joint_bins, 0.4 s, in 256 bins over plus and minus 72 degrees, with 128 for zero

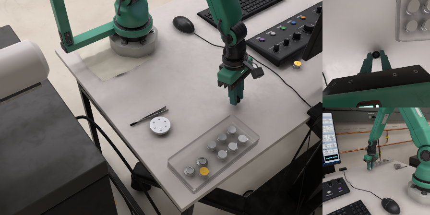R joints -12 26 121 19 0, 430 91 30, 24 5 -97, 20 -98 0, 23. Camera 834 -490 781, -52 38 -77, 59 81 1

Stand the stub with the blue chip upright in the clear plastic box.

128 125 148 81 128 31
